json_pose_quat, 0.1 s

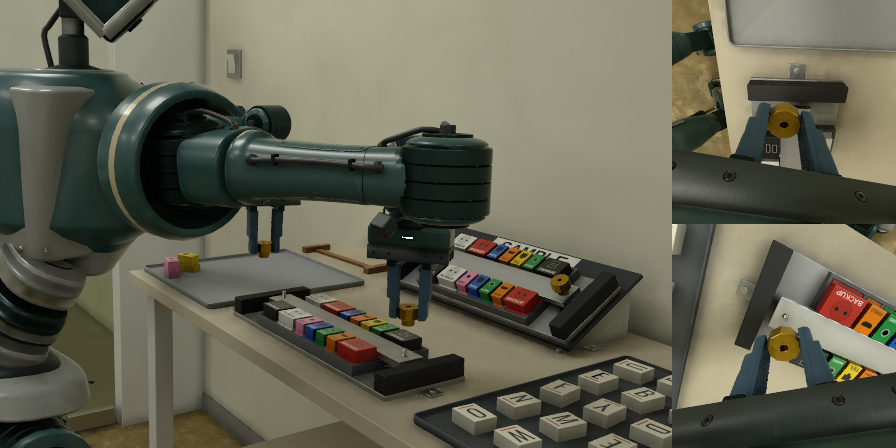R 353 -309 101, 1 0 -100, -48 88 -1, 29. L 395 56 119, -1 2 -100, 93 -36 -2, 29. Base. Camera -486 -1017 435, 69 70 -19, 72 -70 3
{"right": {"position": [0.353, -0.309, 0.101], "rotation": [0.006, -0.246, 0.969, -0.004], "gripper": 0.029}, "left": {"position": [0.395, 0.056, 0.119], "rotation": [0.010, -0.825, -0.565, 0.000], "gripper": 0.029}, "base": [0.000, 0.000, 0.000]}

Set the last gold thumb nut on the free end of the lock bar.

{"right": {"position": [0.348, -0.309, 0.085], "rotation": [0.003, -0.250, 0.968, -0.001], "gripper": 0.017}, "left": {"position": [0.403, 0.018, 0.097], "rotation": [0.006, -0.815, -0.580, -0.002], "gripper": 0.017}}
